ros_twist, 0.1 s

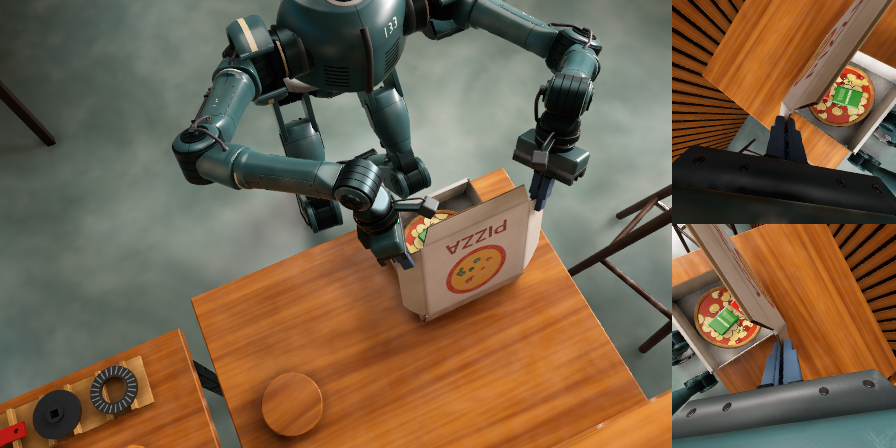R 580 -123 236, 40 26 -88, 89 -32 32, 2. L 576 137 236, 42 -23 -88, -87 -39 -32, 2. Base. Camera 841 -332 1189, -36 12 -92, 39 92 -3

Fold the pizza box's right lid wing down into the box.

right_twist: {linear: {x: -0.060, y: 0.015, z: -0.028}, angular: {x: 0.39, y: -0.17, z: -0.96}}
right_gripper: {position: 0.003}
left_twist: {linear: {x: -0.056, y: -0.011, z: -0.028}, angular: {x: -0.39, y: -0.19, z: 1.00}}
left_gripper: {position: 0.003}
cmd_vel: {linear: {x: 0.000, y: 0.000}, angular: {z: 0.00}}
